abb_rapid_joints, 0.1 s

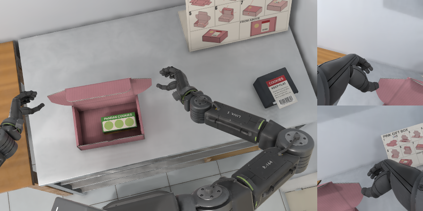R joints 36 65 -70 112 -9 -29 146, 525 -204 208, 39 72 -57, 87 -49 -2, 34, tips 12 16 105, 17 63 105, 4 63 105, -10 64 102, -23 65 92. L joints 33 63 -62 105 6 -19 128, 548 215 211, 34 -75 -57, -91 -41 0, 34, tips 12 -16 105, 17 -63 106, 3 -63 105, -11 -63 102, -23 -65 92. Torso joints 872. Base. Camera 83 -88 1402, 28 -7 -96, -23 -97 0
T_ROB_R: MoveAbsJ [35.5,64.6,-69.7,111.8,-8.6,-28.7,146.3], vmax, fine, tool0;
T_ROB_R: g_MoveTo 34.3;
T_ROB_R: Set_thumb [12.4,15.9,104.7];
T_ROB_R: Set_index [17.5,62.8,105.1];
T_ROB_R: Set_middle [3.6,62.9,105.3];
T_ROB_R: Set_ring [-10.1,63.8,102.1];
T_ROB_R: Set_little [-23.4,64.8,91.8];
T_ROB_L: MoveAbsJ [33.0,62.8,-62.3,104.8,5.6,-18.7,128.5], vmax, fine, tool0;
T_ROB_L: g_MoveTo 34.1;
T_ROB_L: Set_thumb [12.0,-16.0,104.9];
T_ROB_L: Set_index [17.4,-62.7,105.7];
T_ROB_L: Set_middle [3.1,-62.8,105.5];
T_ROB_L: Set_ring [-11.0,-62.7,102.2];
T_ROB_L: Set_little [-23.0,-64.6,91.8];
Set_torso [872.5];
Set_base [0.0,0.0,0.0];

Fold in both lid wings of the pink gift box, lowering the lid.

T_ROB_R: MoveAbsJ [36.2,63.5,-70.3,111.2,-8.0,-28.7,145.4], vmax, fine, tool0;
T_ROB_R: g_MoveTo 34.0;
T_ROB_R: Set_thumb [12.4,16.4,104.8];
T_ROB_R: Set_index [17.4,62.7,105.1];
T_ROB_R: Set_middle [3.6,62.8,104.9];
T_ROB_R: Set_ring [-10.1,62.7,102.1];
T_ROB_R: Set_little [-23.4,64.3,91.8];
T_ROB_L: MoveAbsJ [33.9,61.9,-63.1,104.5,5.9,-19.2,127.7], vmax, fine, tool0;
T_ROB_L: g_MoveTo 34.4;
T_ROB_L: Set_thumb [12.1,-15.8,104.9];
T_ROB_L: Set_index [17.8,-62.6,105.6];
T_ROB_L: Set_little [-23.3,-64.2,91.7];
